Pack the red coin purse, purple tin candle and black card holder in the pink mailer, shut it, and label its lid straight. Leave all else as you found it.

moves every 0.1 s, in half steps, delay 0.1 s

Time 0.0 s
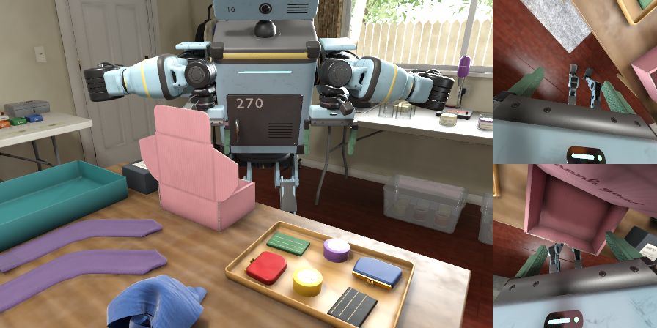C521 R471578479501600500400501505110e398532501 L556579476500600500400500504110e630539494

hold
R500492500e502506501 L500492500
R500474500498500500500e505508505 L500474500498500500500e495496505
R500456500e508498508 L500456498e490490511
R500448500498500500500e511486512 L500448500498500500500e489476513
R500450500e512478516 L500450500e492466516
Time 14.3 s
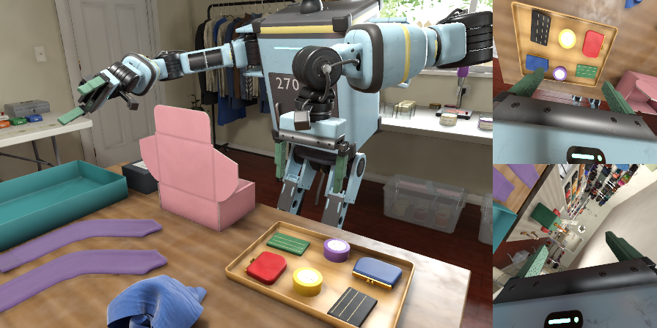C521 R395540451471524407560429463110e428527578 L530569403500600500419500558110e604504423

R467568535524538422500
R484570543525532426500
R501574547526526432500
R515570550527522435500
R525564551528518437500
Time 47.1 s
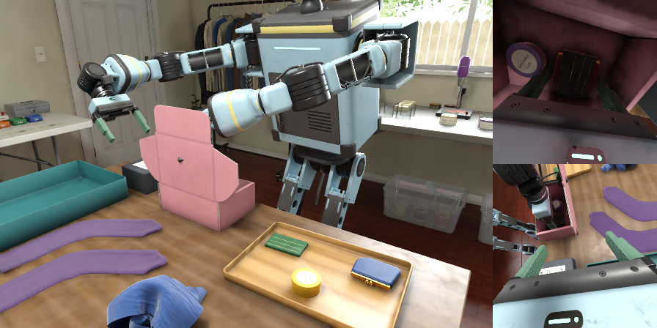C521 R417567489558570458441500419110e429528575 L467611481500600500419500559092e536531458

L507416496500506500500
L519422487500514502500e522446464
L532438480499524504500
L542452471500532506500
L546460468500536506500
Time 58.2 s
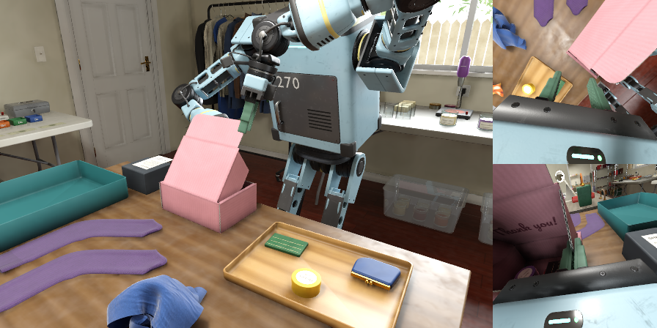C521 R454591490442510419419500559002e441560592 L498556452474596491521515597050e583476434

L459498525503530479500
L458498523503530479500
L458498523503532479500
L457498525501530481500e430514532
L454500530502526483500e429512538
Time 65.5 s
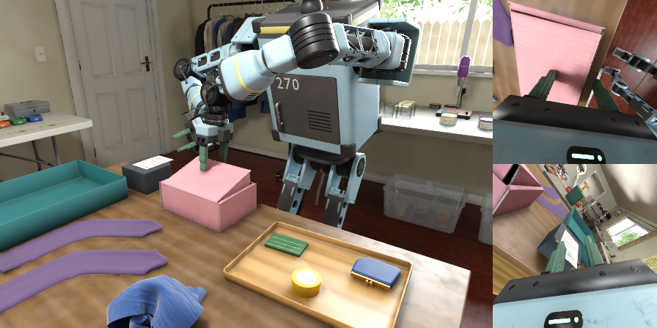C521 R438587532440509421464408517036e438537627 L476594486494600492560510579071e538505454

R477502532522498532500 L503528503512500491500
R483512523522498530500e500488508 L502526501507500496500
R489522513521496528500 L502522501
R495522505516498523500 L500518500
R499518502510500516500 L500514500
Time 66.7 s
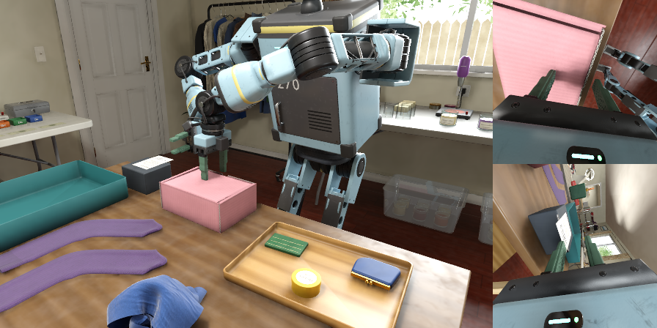C521 R434591538439507421495400494036e439535630 L476600487499600499560501580071e538511453

hold
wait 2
R495514497 L502496500
R490528494 L502480493
R486534487500498500500 L507458478
R483532482 L513444462
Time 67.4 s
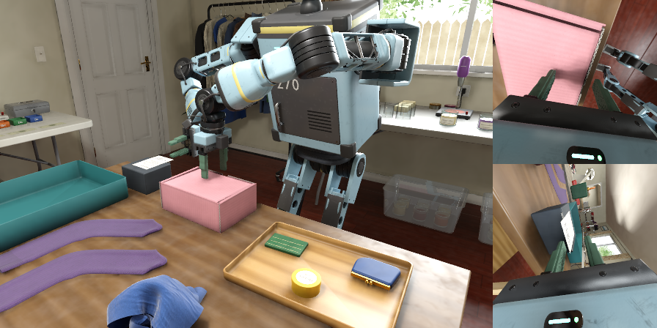C521 R432595537439507421495400494036e438537629 L476597486500600500561500580071e538510452

R482524476 L519446446
R482512476 L521452435e541466465
R484504479 L522454431e541466467
R488500486 L521456435
R494500493 L518464448
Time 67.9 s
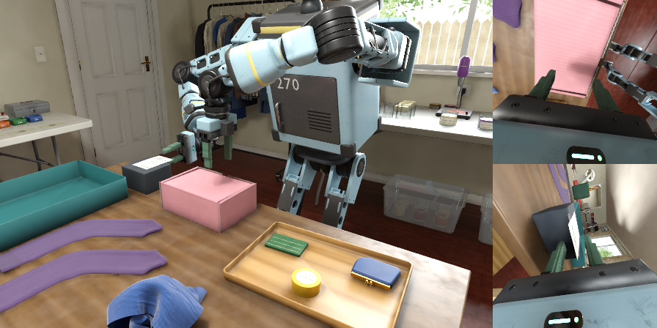C521 R428599532440507420495400494036e437540623 L482583470500600500560500580071e548502444

R497500497 L512476466
L506490482
hold
L498500500
hold
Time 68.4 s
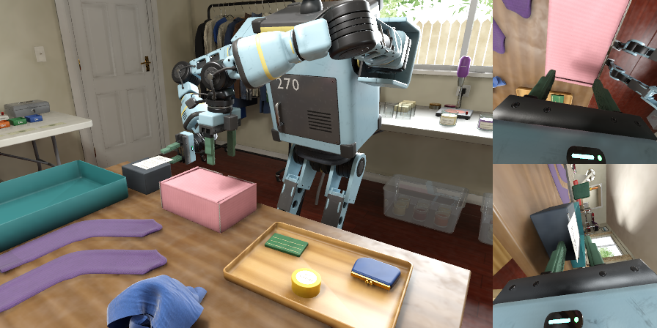C521 R427599531440507420495400494036e437540623 L484579464500600500560500580071e553499440

hold
hold
R502502501
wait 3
R500500500500500500464 L500500500500500500460
L500500500500500500460
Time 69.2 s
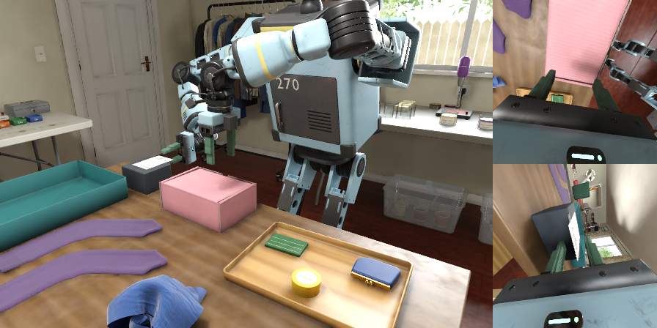C521 R427600531440507420495400494036e437540623 L484579464500600500560500580071e553499440

L500500500500500500460
L500500500500500500460
L500500500500500500473
hold
hold
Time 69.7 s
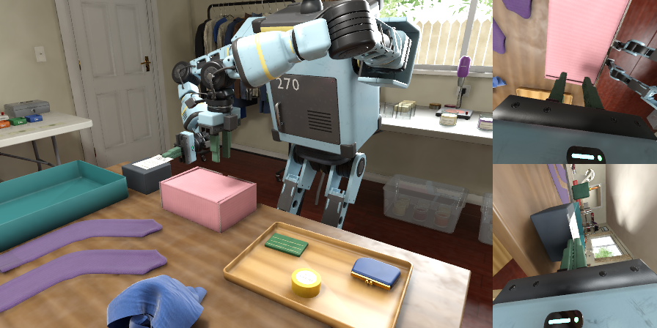C521 R427599531440507420495400495000e437540623 L484579464500600500560500580031e553499440

hold
hold
hold
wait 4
R500500500
R500496500
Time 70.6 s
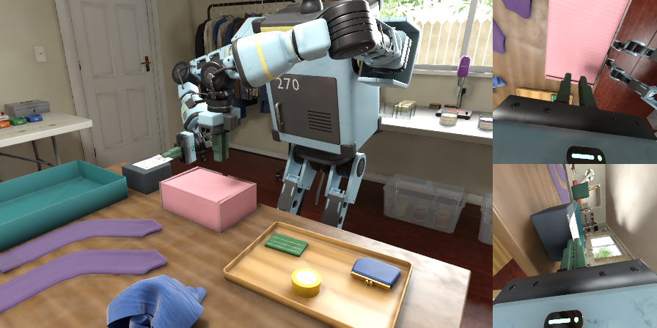C521 R427599531440507420495400495000e437540623 L484579464500600500560500580016e553499440

R500482500
R500462500502500500500
R505450495504500499500e498468517
R514442482504500499500
R530450464504500499500
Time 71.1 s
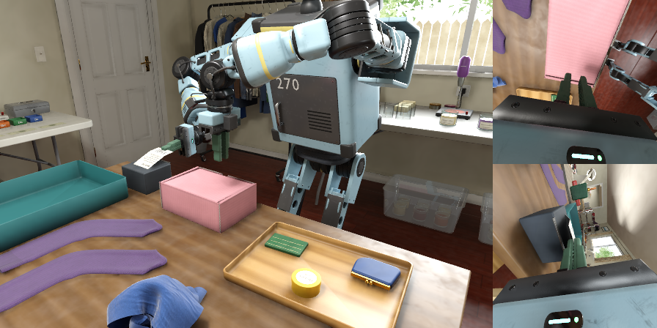C521 R428591530440509421495400493000e437536626 L484578464500600500560500580016e553499440

R551468440503498497500
R565482422503498497500
R572488416503500497500e483546405
R574492416503500497500e488546394
R573492414503500497500e497548389
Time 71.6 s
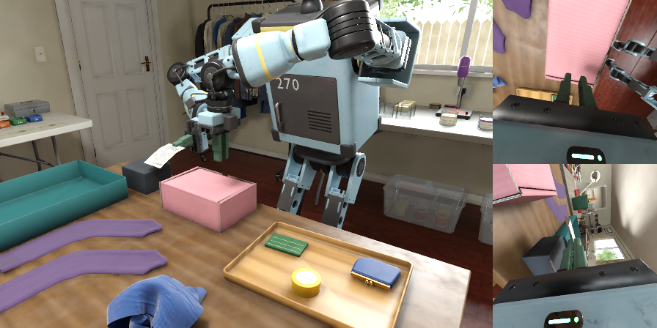C521 R444584513441513421492401489000e434541613 L484579464500600500560500580016e553499440

R573492414503500497500e507548389
R576494415503500497500e515546387
R578494417503498497500e526542388
R580496422e535542394
R578504433e544540404
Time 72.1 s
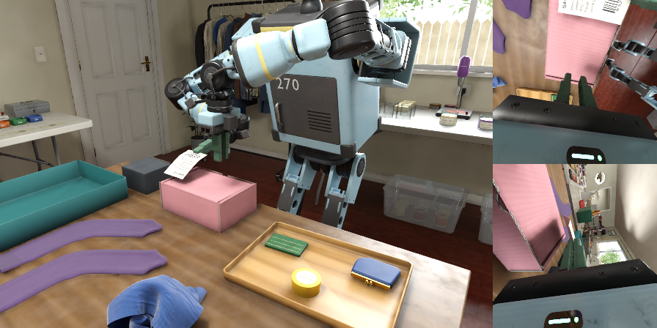C521 R464582490442518421490402486000e436553583 L484579464500600500560500580016e553499440

R573514445e548538420
R552522462e540530447
R528532481501500498500
R512536497503500497500
R505532503503500497500
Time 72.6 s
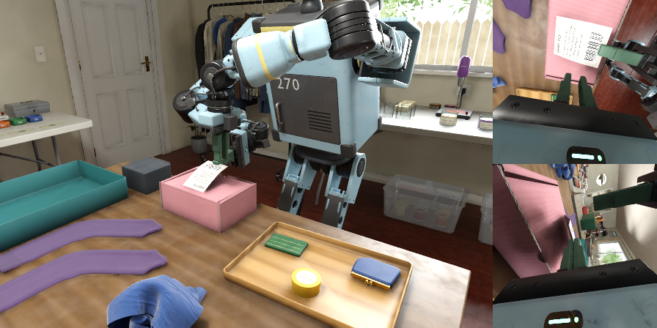C521 R478588479442519421489402485000e447562566 L484579464500600500560500580016e553499440

R505526505
R503518503502500500500
R500510502502500500500
hold
hold
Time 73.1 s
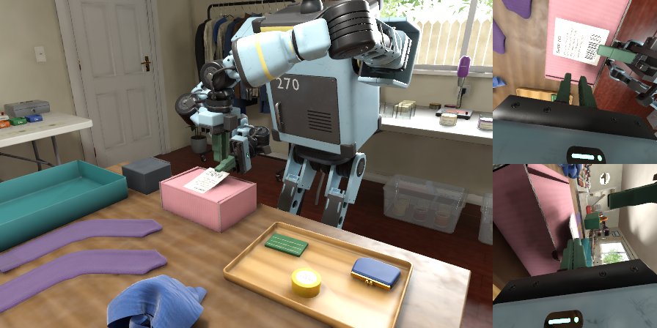C521 R478593480442521421488402483000e449565566 L484579464500600500560500580016e553499440

hold
R500500500500500500512 L474516496498500500500
L449532492
L430552493499502502500
L424562492497502503500
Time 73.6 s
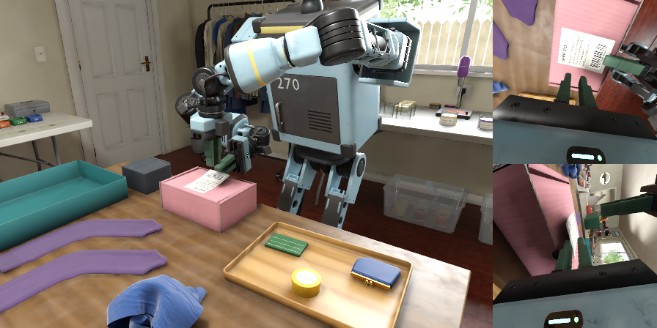C521 R478593480442521421488402483012e449565566 L477583463500600499561500580016e549503443

L444570499497500503500e451552545
L472568505
L490550502
R502500501 L498528500
R509500510 L500510498
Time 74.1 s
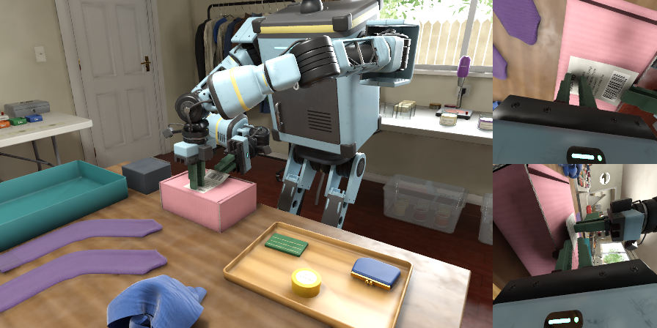C521 R478593480442521421488402483012e449565566 L467599463499600498561502579016e539516452

R516500523 L500508498498500500500
R529496540e502510508
R538492552e506512509
R540490552e511518512
R533490543500500500500e513524519 L500504500
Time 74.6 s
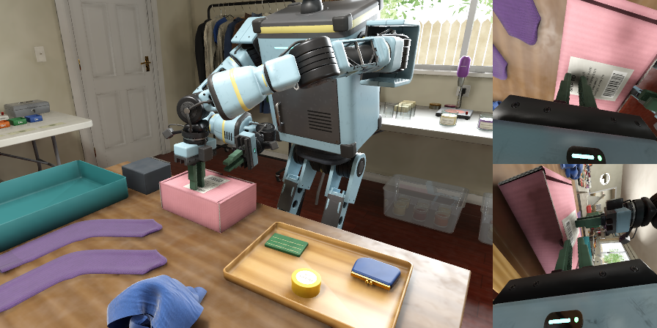C521 R485592490442521421488402483012e450567568 L467599463499600498561503579016e538516452

R519496526 L503496503
L512486514
L531484540
L547492563e517466484
L542506553e510478491
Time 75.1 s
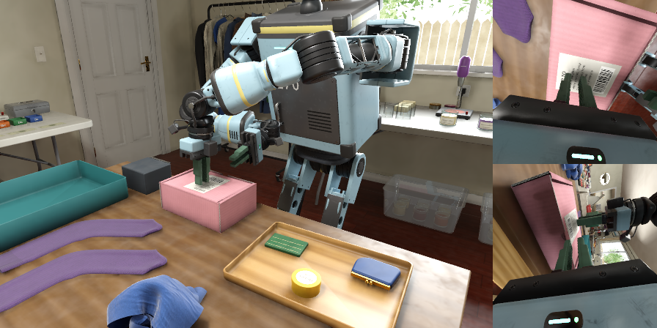C521 R488591494442521421488402483012e451570571 L471597469498600497561503579016e540513450

L524514529
L507516511
L501516504
L500508500
hold
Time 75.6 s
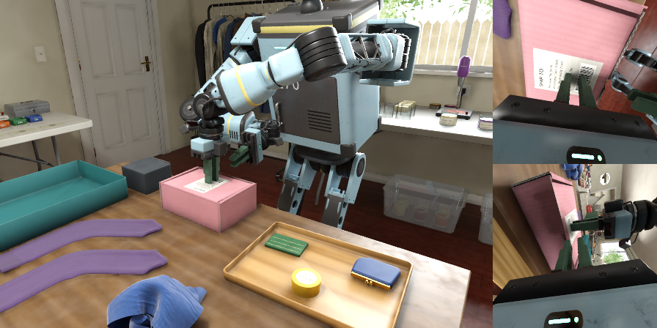C521 R489591494442521421488402483012e452570571 L475599475498600497561503579016e541511449

hold
R494492508500500500540e497506519 L501490498502500500540
R485482516500500500540e493506539 L505474495502500500540
R474470529500500500540e481492546 L511450485502500500540
R464460538500500500540e466474546 L520436474502500500540
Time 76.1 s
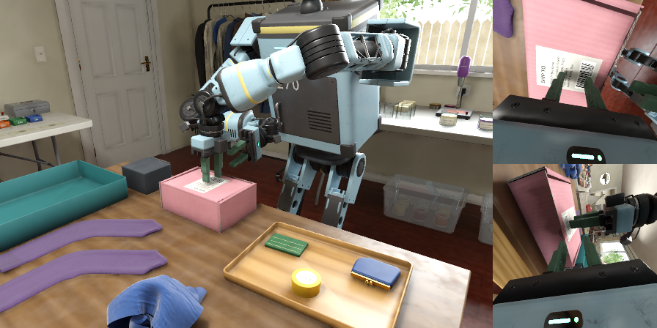C521 R486588497442521421488402482039e451571575 L476596474498600498561502579046e542510448

R461456541500500500534e462466545 L530434462501500498527
R462456538e464466546 L534440456501500498500
R471466532e472472538 L528452464
R479478522 L520468474501500498500
R488490511 L509484487
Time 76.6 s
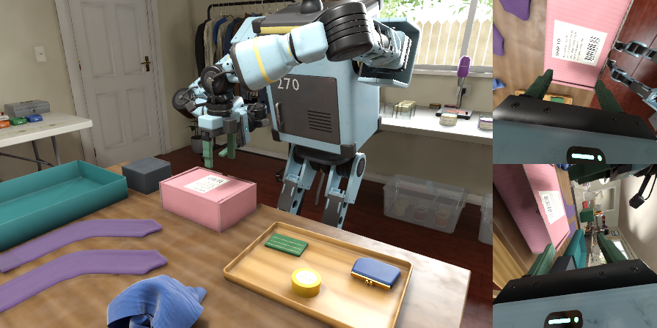C521 R478578507442522421488402482080e442563586 L483580464499600499561501579080e552500441

R495496503
hold
hold
hold
hold
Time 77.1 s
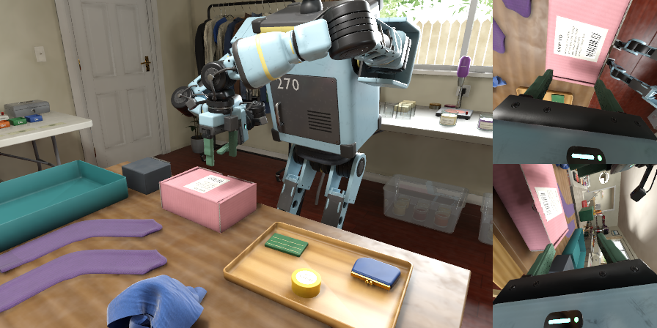C521 R477577507442521421488402483080e441562588 L484579463500600500561500579080e553499440

hold
hold
hold
hold
hold
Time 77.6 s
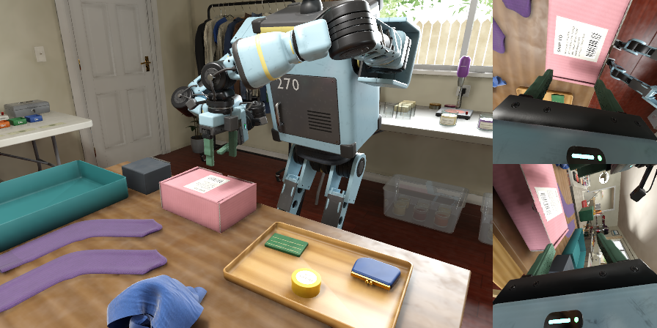C521 R477577507442521421488402483080e441562588 L484579463500600500561500579080e553499440

done
